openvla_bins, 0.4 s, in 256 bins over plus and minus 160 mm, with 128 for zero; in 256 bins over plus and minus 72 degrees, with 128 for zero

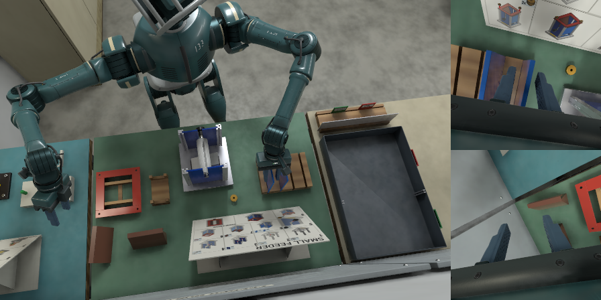R -495 192 918, -10 78 62, 11 -61 79, 52. L 166 98 1100, 5 68 74, -99 12 -5, 32. Base. Camera 1209, 0 -36 -93

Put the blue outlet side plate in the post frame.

128 128 128 128 128 128 121 128 128 128 128 128 128 4 128 128 128
